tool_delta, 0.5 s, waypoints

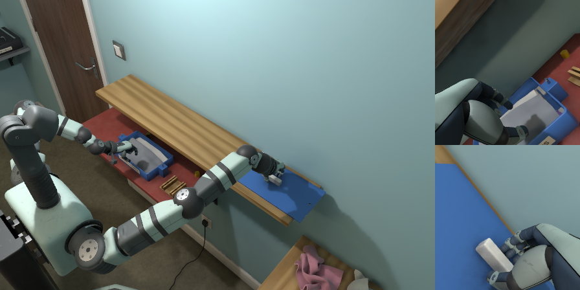R 209 962 852, 6 100 6, 66 -8 75, 32, tips 13 17 105, 18 61 105, 3 62 105, -10 62 102. L -385 1162 1143, 25 96 12, -64 26 -73, 18, tips 13 -18 104, 13 -61 105, 5 -36 62, -8 -34 56. Base. Camera 2116, 1 69 73, 100 -1 0

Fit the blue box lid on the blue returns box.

R499499503500500500499t500500499i500500500m500499500r500500500 L500500500500500500499t500501500i500500500m500500500r500500500 B500500500
